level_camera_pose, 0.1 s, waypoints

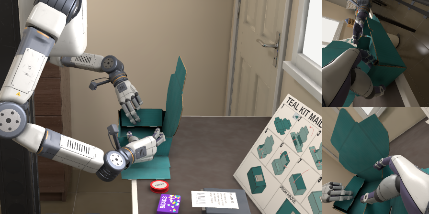R -36 642 1452, -8 8 99, 99 -12 9, 79, tips 22 4 127, 24 97 126, 10 99 126, -10 41 60, -21 41 54. L -71 671 1674, 52 85 -7, -7 13 99, 54, tips 15 -15 124, 23 -88 125, 6 -82 124, -10 -41 62, -21 -40 56. Base. Camera 720, 1 35 94, 100 -3 0
R491661613492508599599488509079t500500500i500500500m500500500r500500500l500500500 L482668669552585493493513599054t500500500i500500500m500500500r500500500l500500500 B500500500

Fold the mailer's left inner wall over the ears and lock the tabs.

R491661613492508599599491509083t493496499i500501500m496500500r500499501 L482669671550586496492509599040t500499500i501504500m501504500
